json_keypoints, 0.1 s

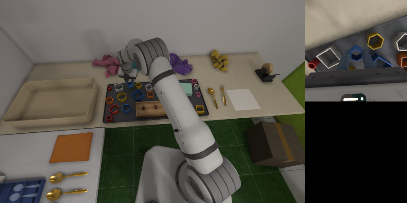R 580 426 852, 0 0 -100, 2 -100 0, 31. Camera -6 163 1559, 55 10 -83, 18 -98 0
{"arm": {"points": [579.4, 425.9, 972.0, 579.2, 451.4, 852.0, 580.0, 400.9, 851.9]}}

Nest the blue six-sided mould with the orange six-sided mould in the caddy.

{"arm": {"points": [563.5, 389.7, 992.6, 562.7, 410.0, 872.6, 564.6, 369.8, 872.6]}}
